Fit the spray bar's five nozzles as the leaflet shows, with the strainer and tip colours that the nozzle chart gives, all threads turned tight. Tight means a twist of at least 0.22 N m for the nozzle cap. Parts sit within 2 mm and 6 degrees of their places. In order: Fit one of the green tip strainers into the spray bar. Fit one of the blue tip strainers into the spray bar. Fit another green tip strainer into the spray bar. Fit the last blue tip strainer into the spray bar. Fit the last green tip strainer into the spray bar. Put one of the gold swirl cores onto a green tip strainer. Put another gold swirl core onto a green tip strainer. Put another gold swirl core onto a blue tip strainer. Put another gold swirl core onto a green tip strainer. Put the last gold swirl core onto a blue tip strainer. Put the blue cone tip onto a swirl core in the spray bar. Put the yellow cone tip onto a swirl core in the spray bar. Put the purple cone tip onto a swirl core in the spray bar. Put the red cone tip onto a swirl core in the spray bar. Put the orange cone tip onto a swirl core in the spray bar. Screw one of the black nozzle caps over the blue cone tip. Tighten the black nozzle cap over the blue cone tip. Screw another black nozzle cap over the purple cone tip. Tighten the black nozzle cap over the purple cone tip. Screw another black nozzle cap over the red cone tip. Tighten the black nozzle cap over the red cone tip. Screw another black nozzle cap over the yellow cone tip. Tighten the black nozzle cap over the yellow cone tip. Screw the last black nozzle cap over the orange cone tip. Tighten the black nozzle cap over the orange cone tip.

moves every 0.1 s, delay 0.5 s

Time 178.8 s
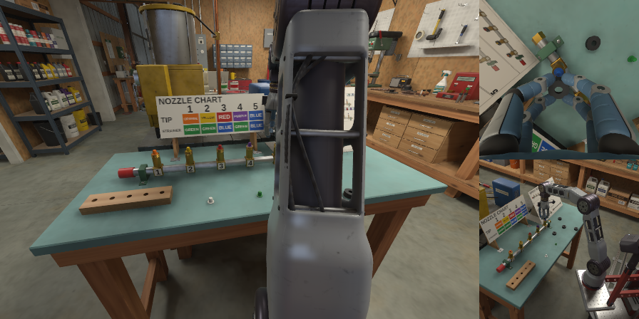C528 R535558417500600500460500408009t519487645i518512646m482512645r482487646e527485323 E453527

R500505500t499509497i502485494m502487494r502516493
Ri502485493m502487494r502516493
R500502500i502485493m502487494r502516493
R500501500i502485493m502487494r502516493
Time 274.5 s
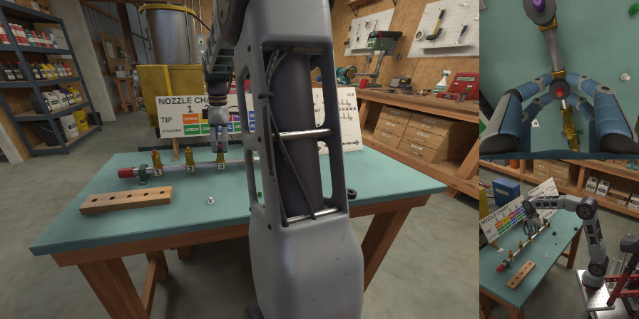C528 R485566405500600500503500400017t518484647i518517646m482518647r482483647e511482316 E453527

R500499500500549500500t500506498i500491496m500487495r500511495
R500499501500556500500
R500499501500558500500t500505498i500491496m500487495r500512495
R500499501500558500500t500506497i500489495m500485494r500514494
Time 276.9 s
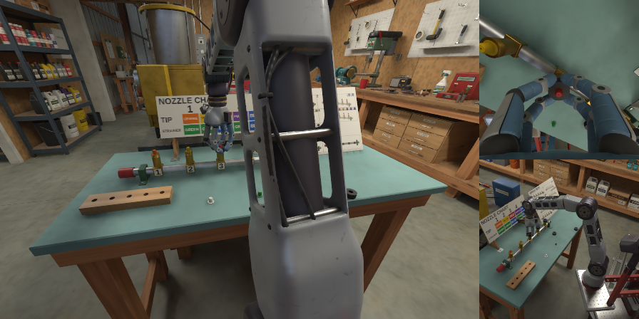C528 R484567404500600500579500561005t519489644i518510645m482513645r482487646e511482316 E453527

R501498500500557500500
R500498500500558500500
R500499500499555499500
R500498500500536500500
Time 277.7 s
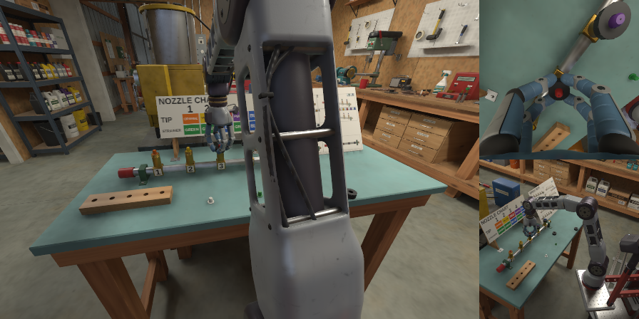C528 R485567404500600500560500420005t519489644i518510645m482513645r482487646e511482316 E453527

R500498500500499500500t500506498i500489495m500486494r500514494
R500499500500498500500t499499499i500498498m500494497r500505497
R500499500500497500500t499491501i500507501m500504500r500495500
R500498501500497500500t499489502i500511502m500508501r500492501
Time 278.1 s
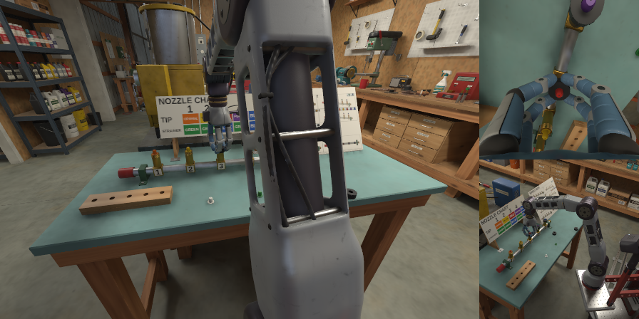C528 R485567404500600500548500412005t519490645i518511645m482514645r482487646e511482316 E453527

R500498501500493500500t500489502i500511502m500508501r500491501
R501500500500487500500m500507501r500493501
R500501499500474500500t500498501i500503501m500503501r500497501
R500500500500458500500t500501500i500500501m500500501
R500500500500447500500i500499500m500499500r500501500
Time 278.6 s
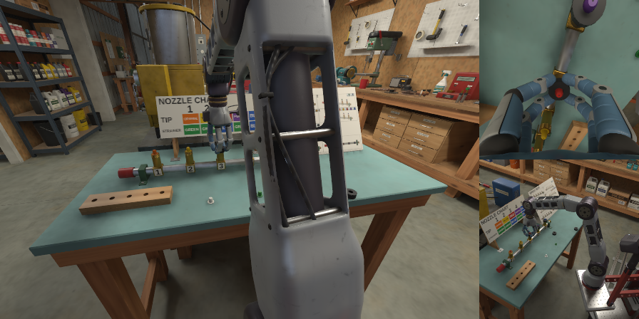C528 R484567404500600500551500414012t519485645i518514645m482516646r482485645e511482316 E453527

R500500500500443500500
R500500500500442501500
R500500500500441501500
R500500500500442501500
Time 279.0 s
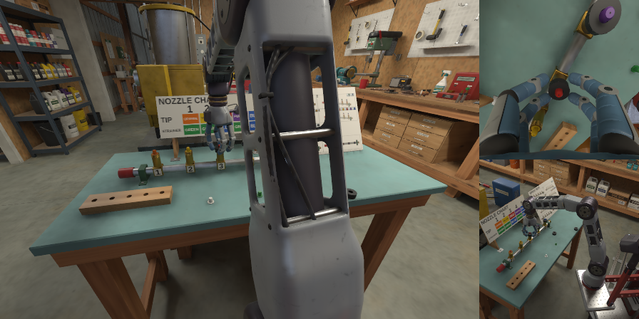C528 R485567405500600500577500436029t518478647i518523647m482523647r482477647e511482316 E453527

R500500500501442500500
R500500500501442500500
R500500500500442500500
R500500500500442500500
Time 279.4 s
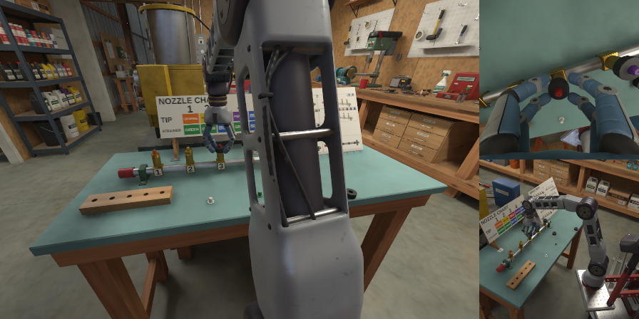C528 R485567405500600500599500511027t518478646i518521647m482522647r482478647e511482316 E453527

R500500500500442500500
R500500500500442501500
R500501500500442501500
R500500500500442500500
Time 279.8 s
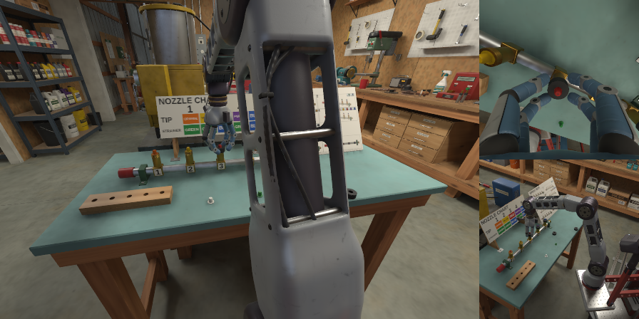C528 R485567405500600500561500579027t518478646i518521647m482522647r482478647e511482316 E453527

R500500500500442500500
R500500500500442500500
R500500500500442501500
R500500500500441500500
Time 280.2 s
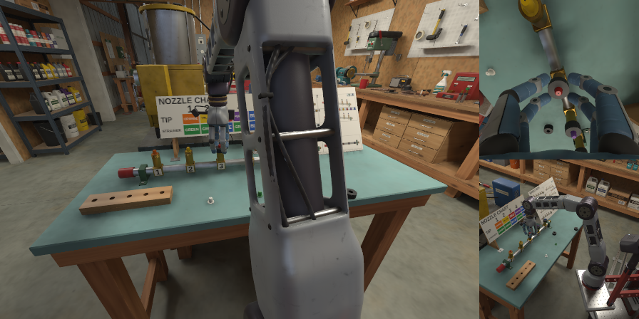C528 R485567405500600500485500599027t518478646i518521647m482522647r482478647e511482316 E453527

R500500500500441500500
R500500500500454500500
R500500500500476501500
hold
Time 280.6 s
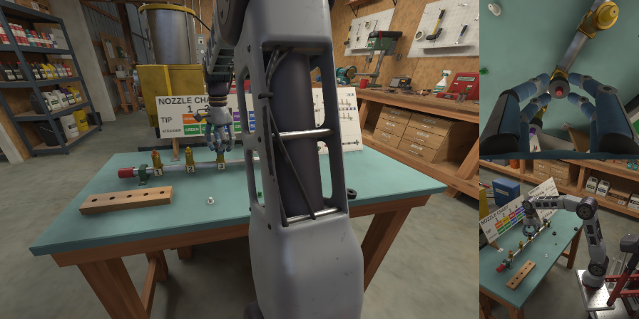C528 R485567404500600500418500558027t518478646i518521647m482522647r482478647e511482316 E453527

R500500500500499500500
hold
Rt500501500i500498500m500498500r500502500
R500500500500502500500t500504500i500495500m500495500r500505500
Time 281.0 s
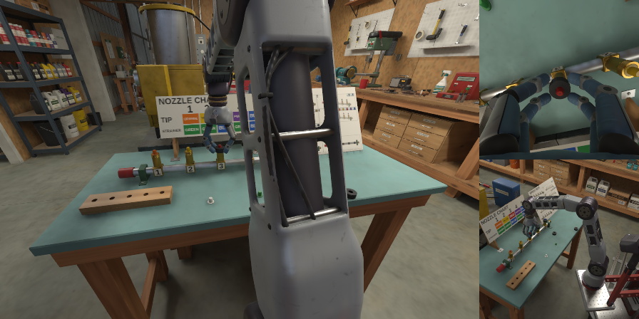C528 R485567405500600500400500501027t518478646i518521647m482522647r482478647e511482316 E453527

R500500500500503500500t500504500i500495500r500505500
R500500500500503500500t500504500i500495500m500495500r500505500
R500500500500503500500t500504500i500494500m500495500r500505500
R500500500500503500500t500504500i500499500m500495500r500505500
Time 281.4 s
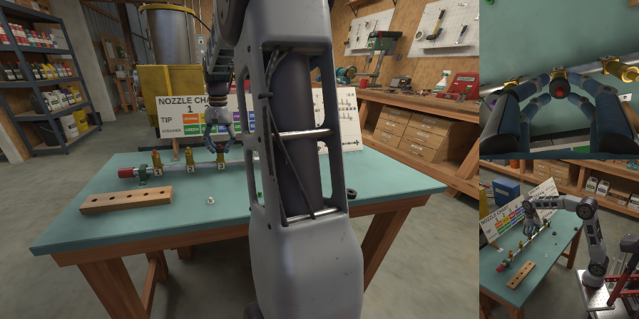C528 R485567405500600500400500499027t518478646i518521647m482522647r482478647e511482316 E453527

R500500500500503500500t500504500m500495500r500505500
R500500500500503500500t500499500m500494500r500506500
R500500500500504500500m500494500r500501500
R500500500500509500500m500493499
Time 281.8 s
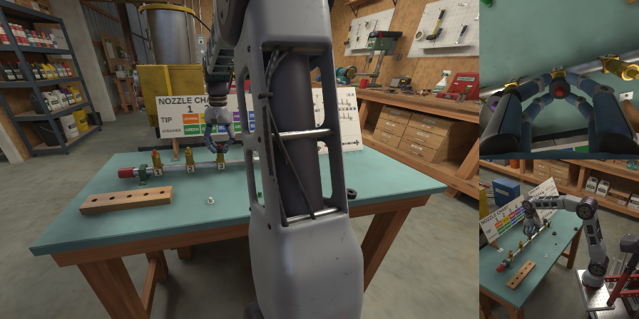C528 R485567405500600500400500502018t518483646i518517647m482517647r482483647e511482316 E453527

R500500500500518500500t500505499i500493498m500492497r500508497
R500500500500533500500t500514495i500481492m500480490r500520491
R501500500500546499500t500522490i500470485m500470482r500531483
R501500500500553499500
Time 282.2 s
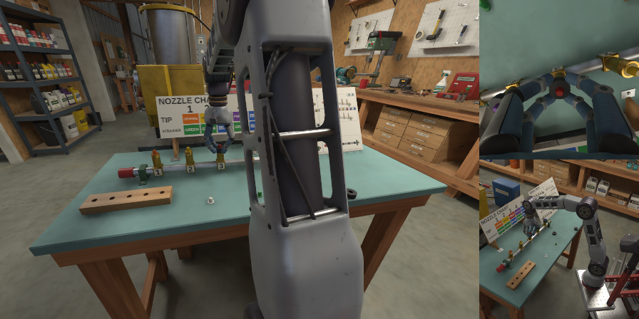C528 R485567405500600500400500506017t519484647i518517647m482514648r482487647e511482316 E453527

R500499500500555500500t499513494i500477489m500477488r500522489
R500499500500556500500t499514493i500475487m500475486r500524487
R500499500500556500500t499516492i500472485m500473484r500527484
R500499500500555500500t499519490i500469483m500470482r500530482
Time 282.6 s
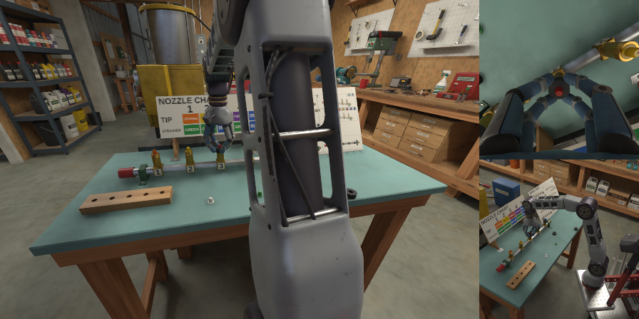C528 R485567405500600500412500547011t519488646i518514646m482510646r482491646e511482316 E453527

R500499500500555500500m500471482
R500499500500555500500i500470484
R500499501500555500500
R499499501500555500500
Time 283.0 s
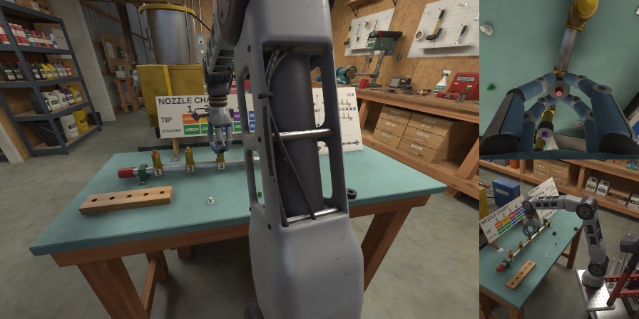C528 R485567405500600500469500595009t520488645i518513646m482509646r482491646e511482316 E453527

R499499501500556500500
R499499501500556500500
R499499501500555500500
R500499502500550500500
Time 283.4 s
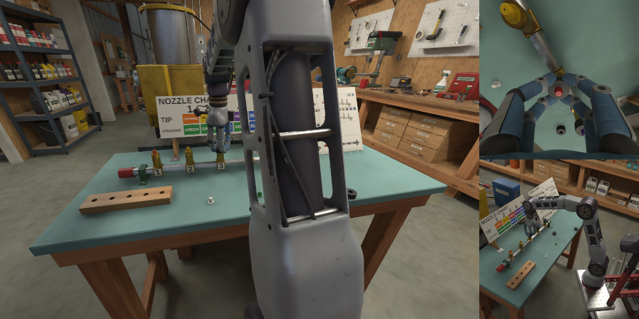C528 R485567404500600500534500594008t520489645i518513646m482508646r482491646e511482316 E453527

R500498502500544500500
R500498502500538500500t497519491i501471484m501472484r501529482
R500498503500533500500t497520490i501471484m501476486r501526483
R500498503501528499500i501471484m501477487r501525484
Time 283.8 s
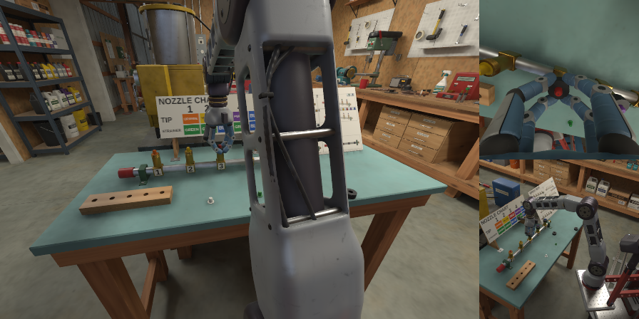C528 R485567404500600500590500544008t520489645i518513646m482508646r482491646e511482316 E453527

R501498503501523499500
R501498503500518500500i501471484m501477487r501523485
R501498503500514500500i501471484m501477487r501522486
R501498503500509500500i501471484m501477487r501522486
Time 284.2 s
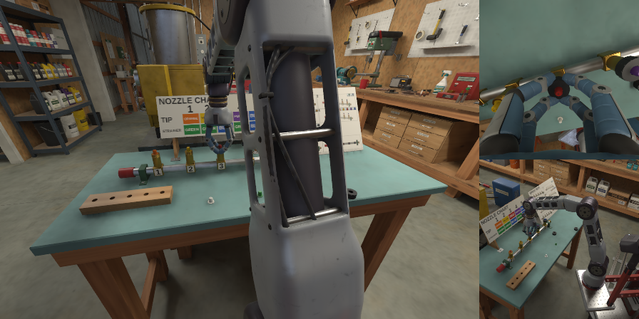C528 R485567404500600499599500488010t520487646i518513646m482506645r482495645e511482316 E453527

Rt499522489i501471484m501477487r501521486
Ri501470484m501477487r501521486
Ri501470484m501477487r501521486
Ri501470483m501477487r501521486
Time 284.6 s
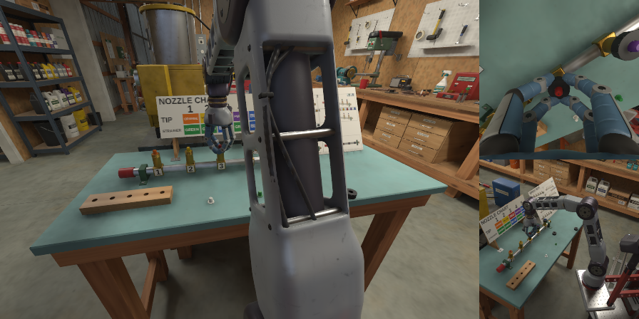C528 R484567404499600499592500460011t519486646i518513646m482506645r482497645e511482316 E453527

R502497503t499512495i501484493m501488494r501511493
Rt499500500i500499500m500499500r500500499
Rt500499500i500501500m500501500r500499500
R501497503r500499500
Rt500501499i500500499m500500499
Rt500500499i500500499m500500499r500498499
Rt500496500i500504500m500504500r500494500
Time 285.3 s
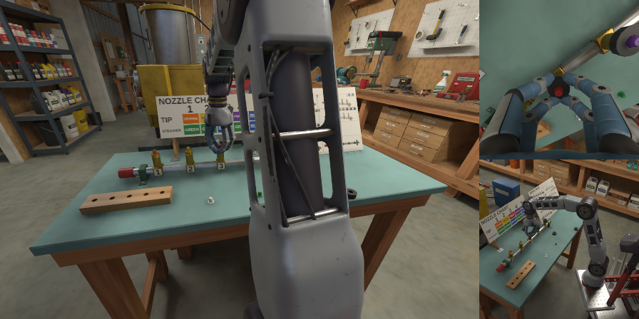C528 R484567404499600499591500458013t519485646i518514646m482506645r482496645e511482316 E453527

Rt499491500i500509500m500514500r500484500
Rt499490500i500510500m500516500r500477501
Rt499495500i500507500m500512500r500475501
Rt500500501i500501501m500504501r500481501
Rt500503501i500498501r500498501
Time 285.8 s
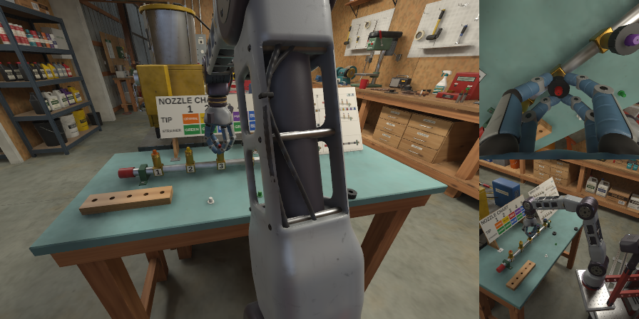C528 R484567404500600499590500457017t520483646i518516646m482509646r482496645e511482316 E453527

Rt500504500i500497500r500505501
Rr500508501
R501494500500498500500t500495500i500505500m500506500r500499500
R502484500500495500500t500493500i500507500r500496500
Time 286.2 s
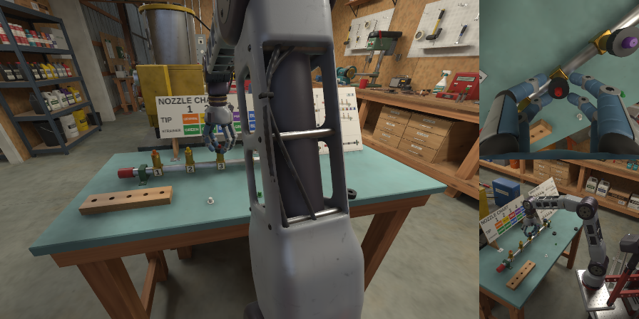C528 R485566405500600500590500456036t519474646i518525646m482523646r482474646e511482316 E453527

R509475498500484500500i500506500m500506500
R520472495500468500500r500497500
R531479492500455500500
R538492490500450500500
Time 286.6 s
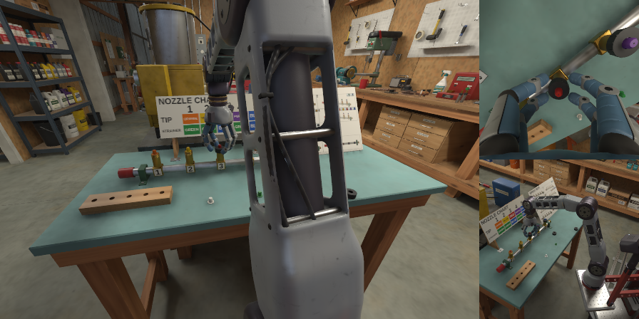C528 R484566404500600500590500457029t519477646i518523646m482523647r482476647e511482316 E453527

R541503489500448500500
R542506489500447500500
R542507489500447500500
R542507489501447500500
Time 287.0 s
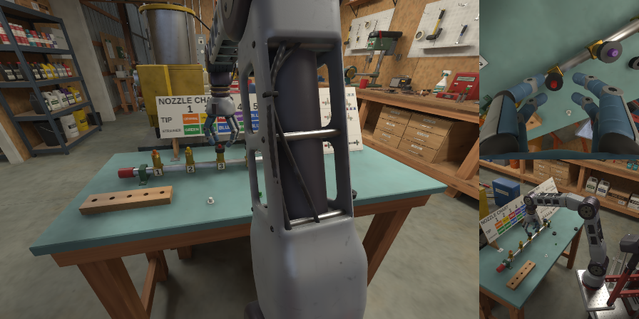C528 R488558404500600500597500478043t519470647i518529647m482529647r482471647e512481313 E453527

R542511489501447500500
R543517488500447500500
R543527488500450500500
R541536489500455500500
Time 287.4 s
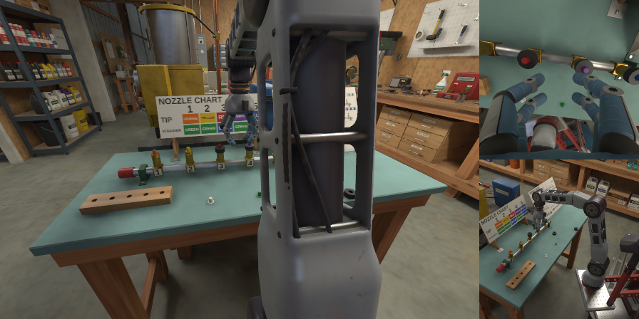C528 R506557399500600500584500555043t519470647i518529647m482529647r482471647e519478306 E453527

R536538490500462499500
R530535492500469499500
R522526494500478500500
R514518497500486500500
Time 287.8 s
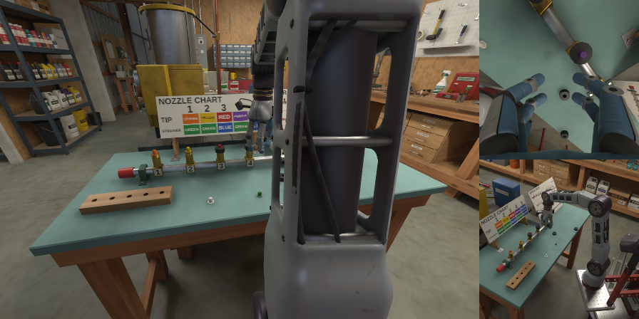C528 R521562395500600500535500594043t519470647i518529647m482529647r482470647e522477303 E453527

R507509498500493499500
R503504499500496499500
hold
hold
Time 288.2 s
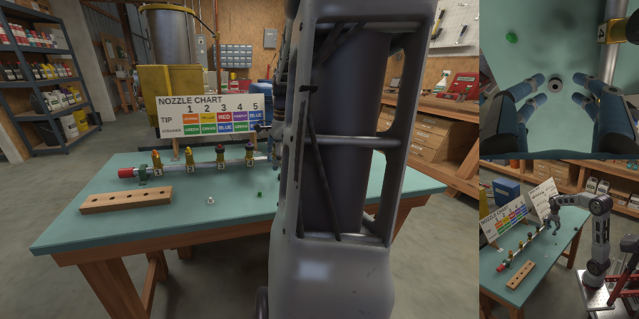C528 R538577391500600500477500597043t519470647i518529647m482529647r482470647e527478305 E453527

R500500500
hold
hold
R500505499t500503500i500497500m500496500r500504500
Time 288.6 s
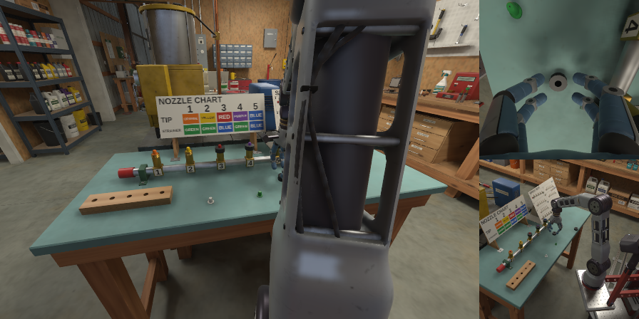C528 R540581390500600500467500594043t519470647i518529647m482529647r482470647e527478305 E453527

R500511499t500507500i500493500m500493500r500507500
R500514499t500510500i500490500m500490500r500511500
R500513500t500511500i500488500m500489500r500512500
R500508500t500511500i500488500m500488500r500512500
R500504500t500503499i500496499m500496499r500504499
Rt500506498i500491497m500490497r500510497
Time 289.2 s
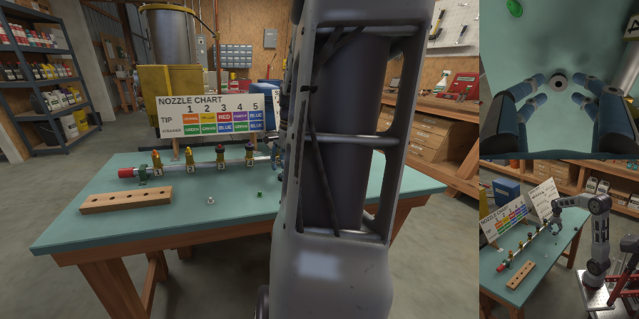C528 R540583390500600499467501594038t519473647i518527647m482527647r482473647e527478306 E453527

Rt500509496i500486494m500487494r500514494
Rt500511496i500485494m500485494r500516493
Ri500486494
Rt499507497m500489496
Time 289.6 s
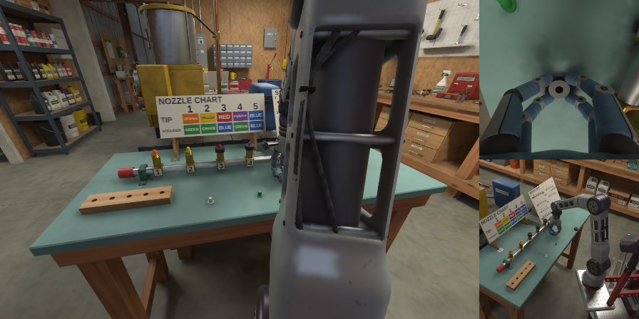C528 R541587390500600500467500594015t519485647i518516647m482515647r482485647e528479308 E453527

hold
hold
R500494500
R497487500500498500500
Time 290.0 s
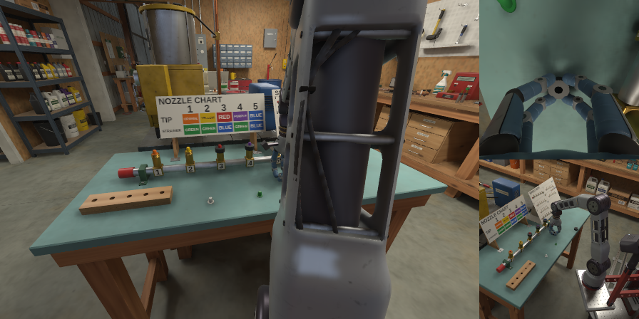C528 R541587390500600500467500594009t519488645i518513645m482511645r482488645e528479308 E453527

R486479501501486500500
R472476503500471500500
R460474504500459501500
R454475505500452501500
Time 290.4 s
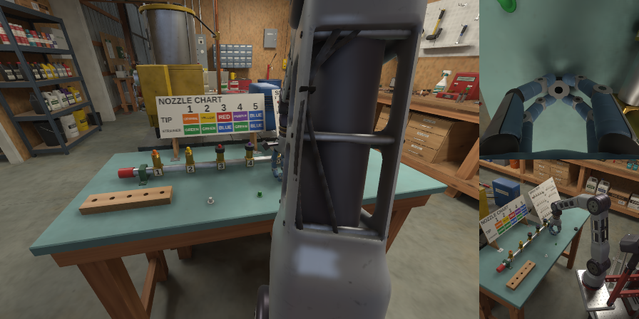C528 R541586390500600499467501594009t519488645i518513645m482511645r482488645e527479307 E453527

R451474504500449501500
R450475504500448500500
R451474505500449500500
R451475505500449501500
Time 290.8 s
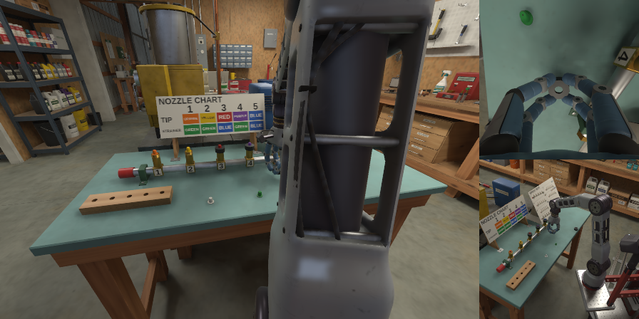C528 R531577391500600500437500578009t519488645i518513645m482511645r482488645e524477304 E453527

R451475505500449501500
R450475504500448501500
R451476505500448501500
R450478505500449501500
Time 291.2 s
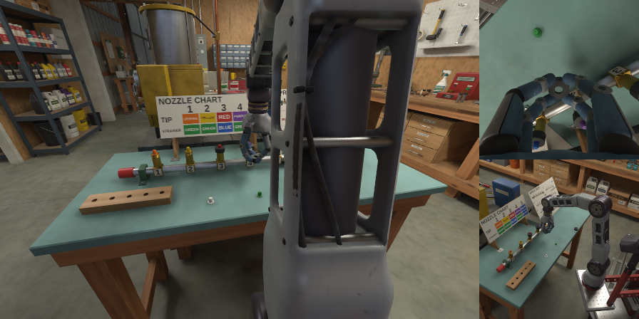C528 R513568392500600500403500526009t519488645i518513645m482511645r482488645e521477302 E453527

R448484505500449501500
R446491505500449501500
R446503506500451501500
R447511506500455501500
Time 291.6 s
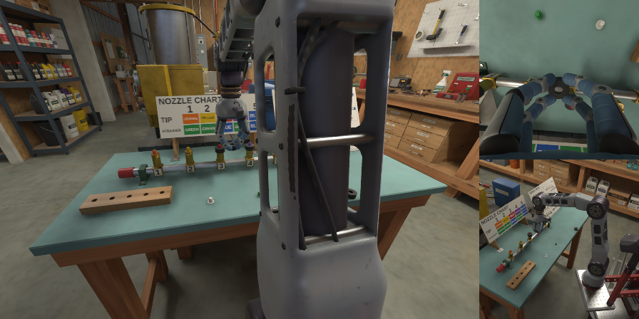C528 R493557394500600500410500456009t519488645i518513645m482511645r482488645e516477303 E453527

R454514505500461500500
R462512504501468501500
R474508502501479501500
R485506501500488501500
